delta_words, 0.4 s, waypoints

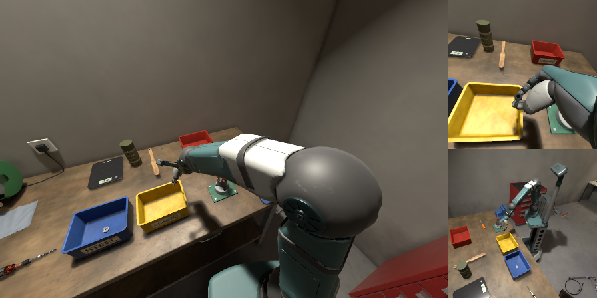R -210 510 409, -44 87 -20, -6 19 98, 5, tips 16 32 124, 16 59 126, 7 45 63. Base. Camera 1597, 0 64 77, 100 0 0

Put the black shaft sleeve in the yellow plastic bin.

R left 70 down 30 near 31 tipnear 2 ccw 8 tipright 3 close 5t502514496i502486496m500500500
